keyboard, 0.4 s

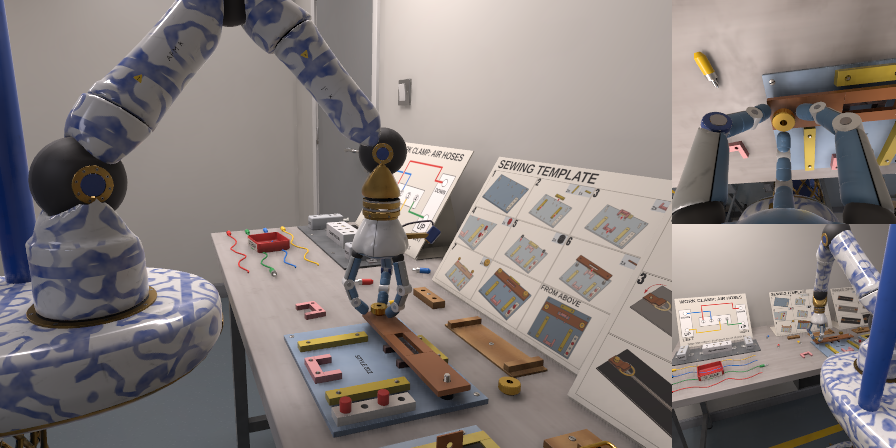R 70 312 758, -1 100 0, -31 0 -95, 34, tips 0 -25 146, 22 12 147, -22 12 147. Base. Camera 360, 0 22 97, 100 0 0

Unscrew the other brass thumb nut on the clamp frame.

> e34 x10 thumb 0 4 0 index -4 -2 0 middle 4 -2 0
